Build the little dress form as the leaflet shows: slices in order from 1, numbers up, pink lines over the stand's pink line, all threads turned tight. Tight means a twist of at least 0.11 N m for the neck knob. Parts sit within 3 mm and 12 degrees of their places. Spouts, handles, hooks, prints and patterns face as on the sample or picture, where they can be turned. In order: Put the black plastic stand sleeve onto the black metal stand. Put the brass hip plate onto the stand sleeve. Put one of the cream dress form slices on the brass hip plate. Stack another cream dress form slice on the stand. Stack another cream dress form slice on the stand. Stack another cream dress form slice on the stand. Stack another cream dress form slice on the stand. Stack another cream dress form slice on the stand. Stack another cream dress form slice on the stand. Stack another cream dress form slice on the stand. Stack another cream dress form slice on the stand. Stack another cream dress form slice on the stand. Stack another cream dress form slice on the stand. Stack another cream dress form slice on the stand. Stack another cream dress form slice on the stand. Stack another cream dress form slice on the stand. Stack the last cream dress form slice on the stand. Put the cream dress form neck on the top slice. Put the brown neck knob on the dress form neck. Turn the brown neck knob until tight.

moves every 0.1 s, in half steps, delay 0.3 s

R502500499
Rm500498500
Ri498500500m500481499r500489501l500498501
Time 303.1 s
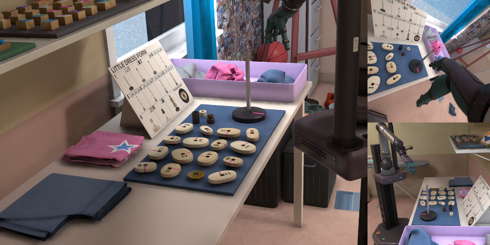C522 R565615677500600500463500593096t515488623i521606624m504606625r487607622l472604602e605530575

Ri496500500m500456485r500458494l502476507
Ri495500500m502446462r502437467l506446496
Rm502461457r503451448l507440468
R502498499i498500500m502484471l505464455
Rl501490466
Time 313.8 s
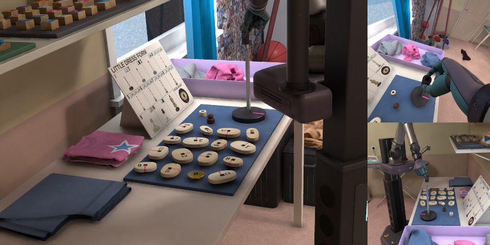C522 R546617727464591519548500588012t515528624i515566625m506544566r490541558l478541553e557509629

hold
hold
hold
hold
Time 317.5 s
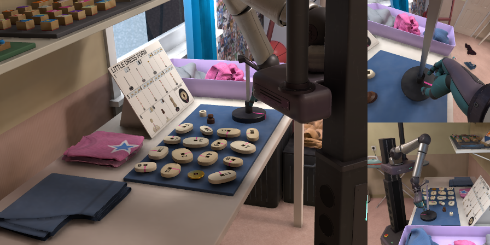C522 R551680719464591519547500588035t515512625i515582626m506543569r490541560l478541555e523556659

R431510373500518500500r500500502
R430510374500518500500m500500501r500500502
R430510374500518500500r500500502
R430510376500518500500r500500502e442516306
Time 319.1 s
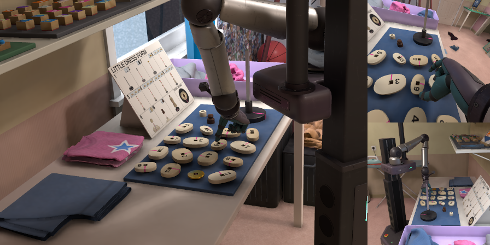C522 R517684654470591529570500571044t515506625i515587625m506543574r490540566l478539559e503558583

R430510374499520498500
R430510374498520501500
R430510376498518501500
R436510387498516501500e493524481
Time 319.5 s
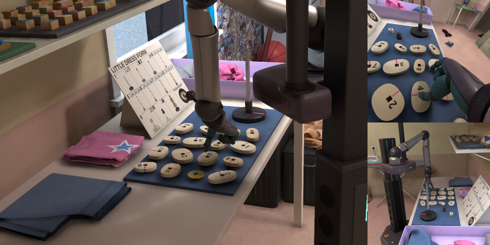C522 R506686636474591532577500564044t515506625i515587625m506543574r490540566l478539559e504553587

R447508406500514500500e494526478
R465506435500510500500
R480502463
hold
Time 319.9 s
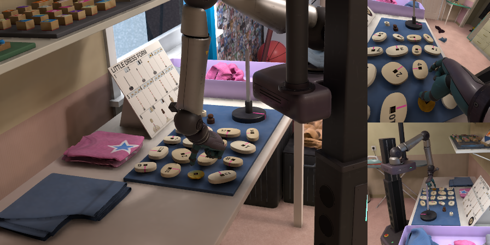C522 R495687617477591534583500556044t515506625i515587625m506543574r490540566l478539559e503556585

hold
hold
hold
hold
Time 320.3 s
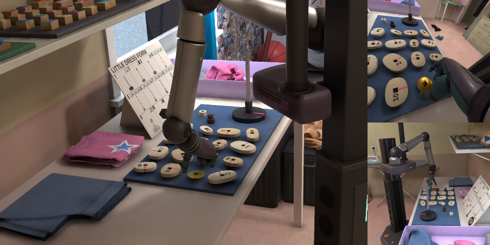C522 R492688610479591535585500553044t515506625i515587625m506543574r490540566l478539559e503558584

hold
R502500504
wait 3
R501502502
R501514502
R499526503
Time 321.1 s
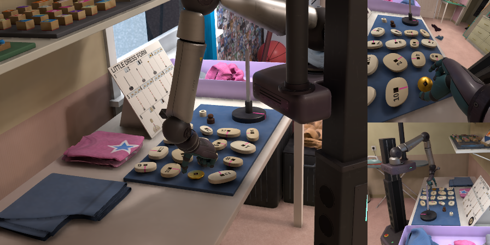C522 R492688611479591535585500553044t515506625i515587625m506543574r490540566l478539559e502558584

R498536501
R498534501
R500526500
hold
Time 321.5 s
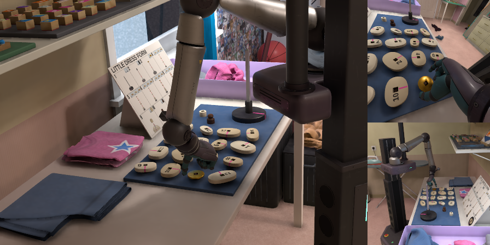C522 R492691611479591535585500553044t515506625i515587625m506543574r490540566l478539559e501561584

hold
hold
hold
Rt500504500i500496500
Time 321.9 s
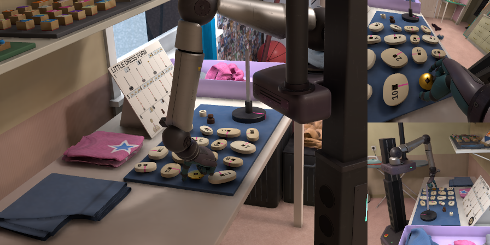C522 R491695611479591535585500553044t515506625i515587625m506543574r490540566l478539559e500564584

hold
R503498501i500496500
Rt500503500i500495500
Rt500503500i500495500
Rt500503500i500495500
Rt500503500i500495500
Rt500503500i500495500
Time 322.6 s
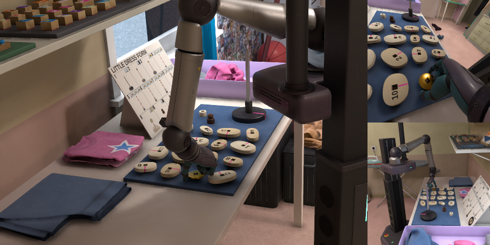C522 R491695611479591535585500553036t515511625i515581626m506543574r490540566l478539559e500564584

Rt500499500i500499500
Rt501504499i501496499m500500499
Rt501509499i501491499m500500497r500500497l500500498
Rl501500497
Rt500509499i500490499m500500497r500500497
Rm500500497r500500497l501501498
Rm500500497l501500498
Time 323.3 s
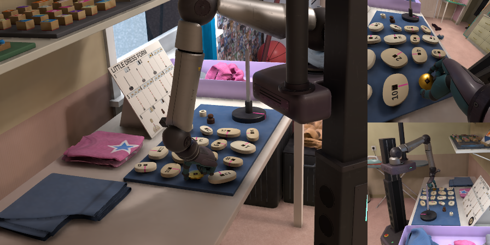C522 R491695611479591535585500553031t515514624i515576625m506543572r490540564l478539558e500564584

Ri501491499m500500497r500500497l500500498
hold
Rm500500497r500501497l500500498
hold
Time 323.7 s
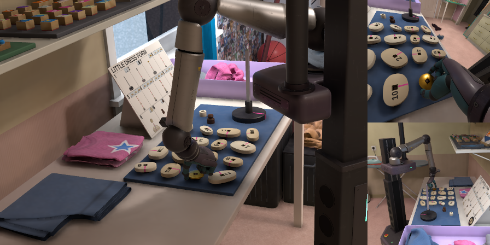C522 R491695611479591535585500553031t515514624i515576626m506543568r490540560l479540554e500564584

Rm500500497r500501498l500501498
hold
R503498496
Rm500501499r500501499l500501499
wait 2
R503478501500502500500t499508499i501490498m500501499r499501499
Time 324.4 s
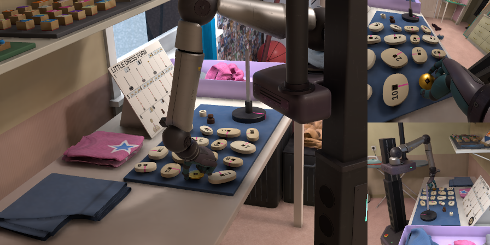C522 R491695611479591535585500553031t515514624i515576626m506543564r490541557l478541552e500564584

R506454508500504500500e512460507
R518430534500508500500e519434522
R532418564500512500500
R544416590500516500500
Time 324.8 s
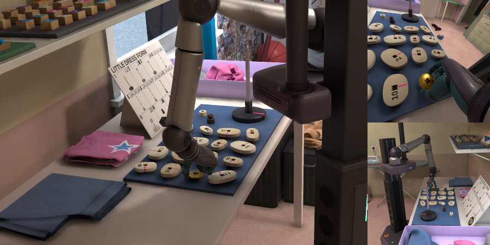C522 R492692611479591535585500552032t514514624i515575625m506545562r490542556l478542551e501562585

R553418603500516500500
R556422610500518500500
R558426614500518500500
R558426614500518500500e542434566
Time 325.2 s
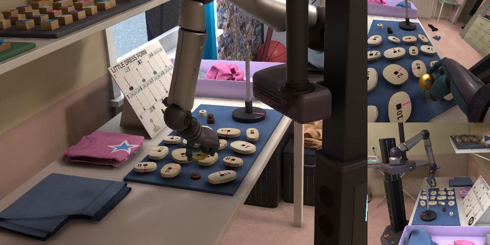C522 R497679623481591536589500546032t514513624i515575625m506545562r490542556l478542551e505549593

R559428616500518500500e545436563
R558428614500518500500e550440558
R560428613502518499500t502509500i501492499r500501500
R560428613502518499500
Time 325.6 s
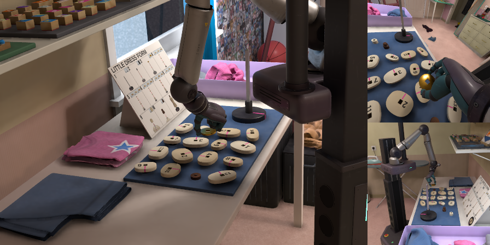C522 R506668641485592537593500537032t514513624i515575625m506545562r490542556l478542551e511537604

R558426614502518499500
R558426614500518500500
R558426614500518500500
R560426613500518500500
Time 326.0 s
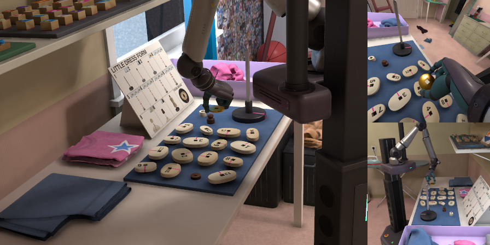C522 R514656660489592539596500528032t515513625i515575625m506545562r490543556l478542551e520528614

R560428613503518501500e554468539
R558426614503518501500e550472536
R558428614502518499500e547478533
R558426614500518500500e546482536
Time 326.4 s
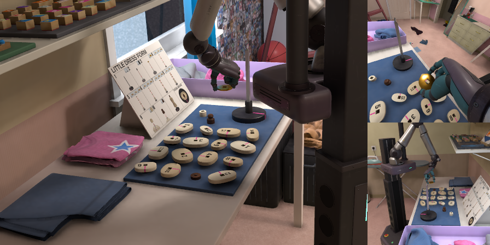C522 R523645679493592539598500518032t515513625i515575625m506545562r490543556l478542551e530521623

R561428615500518500500
R561428615500516500500
R562432617502512499500t500510499
R563442619503508501500
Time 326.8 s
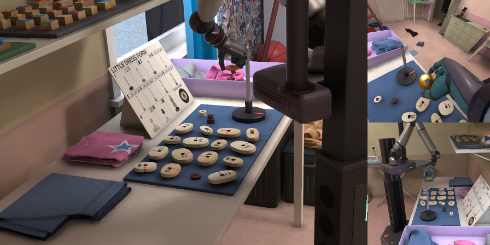C522 R532634697497592540600500508032t515513625i515575625m506545562r490543556l478542551e537518628

R563456619
R556480604
R545500581
R527508549500500500500
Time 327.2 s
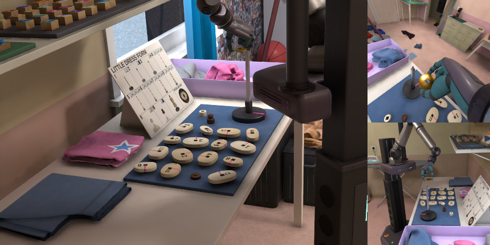C522 R541624717499591540600500502032t515514624i515576625m506545562r490543556l478542551e543518635

hold
hold
R504500500
hold
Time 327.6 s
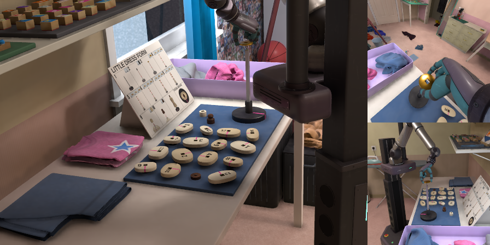C522 R546625727499592540600500502032t515514624i515576625m506545562r490543556l478542551e543520642

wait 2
R504500500
R505504502e491506500
R505516502
R504528500
R504536498
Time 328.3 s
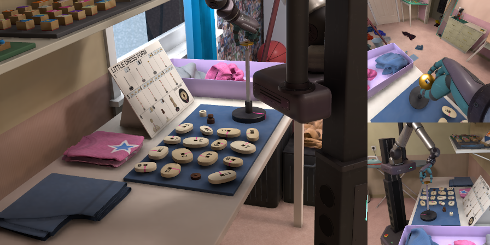C522 R546625728499591540600500502032t515514624i515576625m506545562r490543556l478542551e543521642

R504546498
R504568498
R502594499
R504618498e451570545
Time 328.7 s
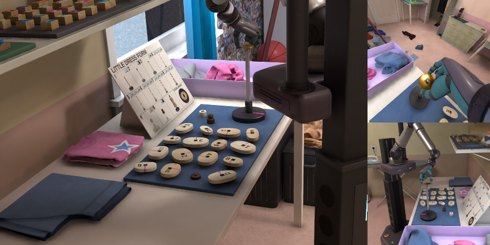C522 R546629728499591540600500502032t515514624i515576625m506545562r490543556l478542551e541523644

R502634499
R502640499
R504644498
R504642498e450610544
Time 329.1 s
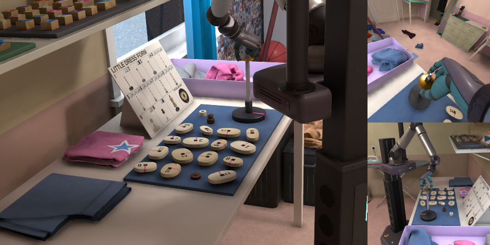C522 R546644728499592540600500502032t515514624i515576625m506545562r490543556l478542551e534533650

R503636496
R503610496
R503578496
R504544498
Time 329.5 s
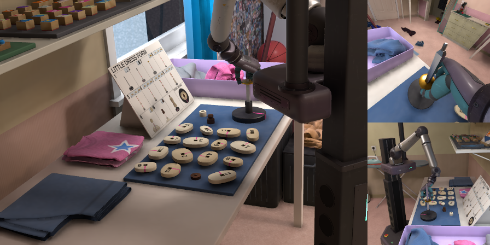C522 R546668728499591540600500502032t514514624i515576625m506545562r490543556l478542551e526550657

hold
hold
hold
Rt502509499
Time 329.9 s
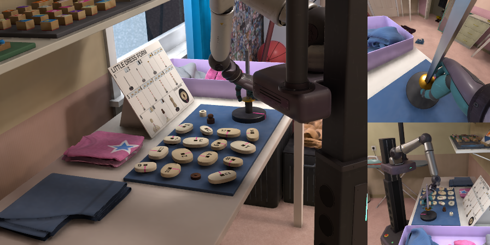C522 R547680728499591540600500502032t514514624i515576625m506545562r490543556l478542551e523558660

hold
R502498499t501505500i500496500
R502496499t499500500i500499500
R502484499500498500500t499498500i500502500
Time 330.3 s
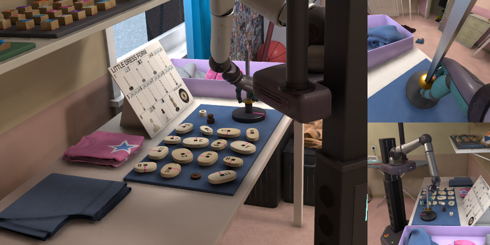C522 R547681728499591540600500502032t515514624i515576625m506545562r490543556l478542551e523558660

R503462496500494500500t499496500i500504500
R504442494500484500500t500490500i500512500m500499503r500499502l500499501
R504430494500472500500t500489500i500514500m500499506r500500504l500500503
R505426496500460500500r500499504l500499503e499434452
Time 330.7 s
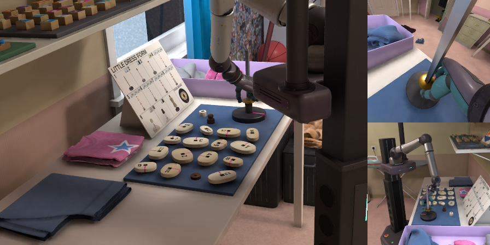C522 R546680728499591540600500503034t515512625i515578625m506545562r490543556l478542551e523557660

R505426496500452500500t500497500m500500506l501498506
R507424497500450500500m500500506r500497504
R506424495500448500500r500498504l500500503
R506424495500448500500m500500503r500499505l500500502
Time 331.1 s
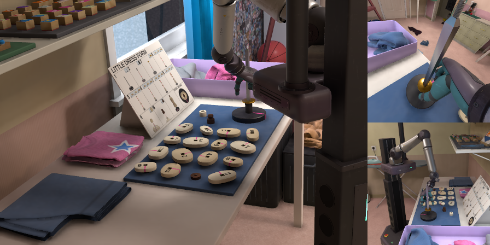C522 R547669728493591540598500518052t515501625i515592625m506544568r490542560l478541554e524546653

R506426495500448500500r500500502
R506428495501448502500r500500502
R508428494500450500500e414540401
R506426493500450500500l501500500e407560407
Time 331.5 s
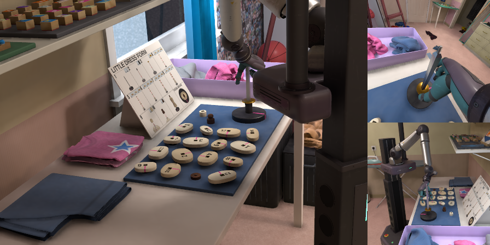C522 R547657727482592536589500546052t514501625i515592625m506544574r490540565l478539559e524537644

R502422495500450500500
R500418500503448501500
R503420501503448501500
R499422498501448502500
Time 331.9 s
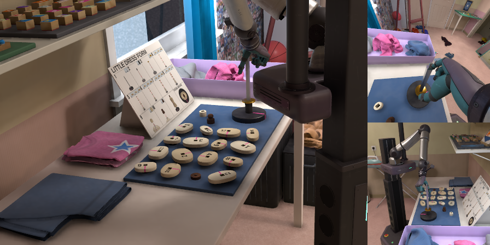C522 R547646726473592529573500568052t514501625i515592625m506544574r490540566l479539559e512543629

R493426494501448502500
R483434488501448502500
R470444483501448502500
R457460478500448500500
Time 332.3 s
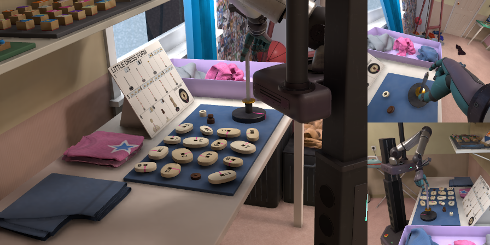C522 R547634726465592520551500586052t514501625i515592625m506544574r490540566l479539559e512542627

R446478475500448500500
R441498473500448500500e505496502
R439512474501448502500e501506511
R441522473501448502500e498514519
